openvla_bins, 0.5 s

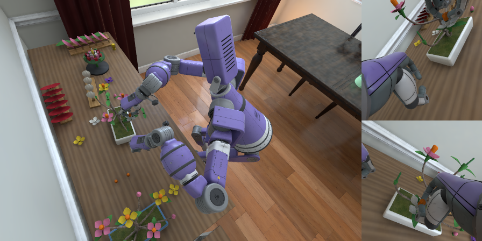R -257 -25 921, -19 57 80, -93 14 -33, 3, tips 18 34 106, 18 60 108, 6 44 68, -10 41 60. L -192 136 879, -11 56 82, 98 19 0, 9, tips 17 -30 106, 18 -64 107, 7 -43 74, -10 -41 66. Base. Camera 923, 11 -55 -83

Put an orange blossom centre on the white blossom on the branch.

128 128 130 128 128 128 3 128 127 128 128 129 128 128 127 130 128 127 130 128 128 128 128 128 128 24 128 128 128 128 128 128 128 128 128 128 128 128 128 128 128
